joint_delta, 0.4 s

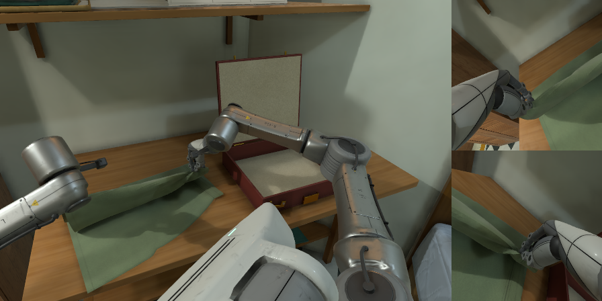R joints 79 60 -62 85 -114 62 -140, 752 -200 88, 12 1 -99, 98 12 12, 0, tips 19 53 131, 27 61 135, 6 60 134, -11 56 132. L joints 73 55 -49 121 54 -101 78, 658 172 164, 8 1 -100, -99 -13 -8, 0, tips 19 -53 131, 27 -61 136, 7 -59 134, -11 -55 131. Torso joints 506. Base. Camera -19 76 659, 76 -38 -52, -44 -90 1

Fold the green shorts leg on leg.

R480529502575433467569500t503528484i494478489m500491496r500500500 L466515482584445492554500t503471482i494522490m499509496r500500500 T496 B500500500
